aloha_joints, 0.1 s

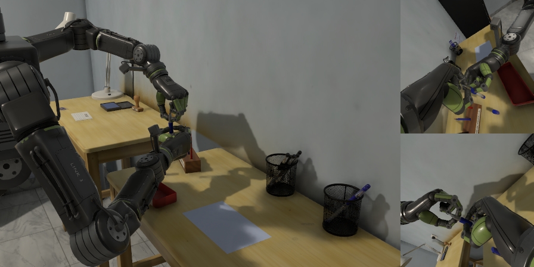R joints 16 33 -48 110 114 10 15, 464 9 161, 20 97 15, 98 -20 -1, 2, tips 17 33 107, 19 55 108, 6 45 63, -10 43 56, -22 42 51. L joints 99 34 -103 103 103 -38 -9, 463 1 181, 1 -10 -99, -31 95 -10, 0, tips 17 -35 106, 19 -56 108, 7 -44 66, -10 -40 59, -21 -41 53. Torso joints 363. Base. Camera -32 -1092 564, 45 83 -33, 88 -48 -2
[1.734, 0.600, -1.804, 1.791, 1.802, -0.666, -0.151, 0.00, 0.017, -0.035, 0.106, 0.019, -0.056, 0.108, 0.007, -0.044, 0.066, -0.010, -0.040, 0.059, -0.021, -0.041, 0.053, 0.283, 0.570, -0.844, 1.919, 1.983, 0.173, 0.264, 0.02, 0.017, 0.033, 0.107, 0.019, 0.055, 0.108, 0.006, 0.045, 0.063, -0.010, 0.043, 0.056, -0.022, 0.042, 0.051, 0.363, 0.000, 0.000, 0.000]

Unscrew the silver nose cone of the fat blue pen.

[1.843, 0.584, -1.928, 1.896, 1.489, -0.591, 0.389, 0.00, 0.018, -0.042, 0.104, 0.020, -0.049, 0.104, 0.007, -0.044, 0.063, -0.010, -0.041, 0.056, -0.021, -0.042, 0.051, 0.322, 0.592, -0.965, 1.956, 1.976, 0.408, 0.247, 0.00, 0.017, 0.040, 0.104, 0.021, 0.045, 0.101, 0.006, 0.045, 0.063, -0.010, 0.043, 0.056, -0.021, 0.042, 0.051, 0.363, 0.000, 0.000, 0.000]
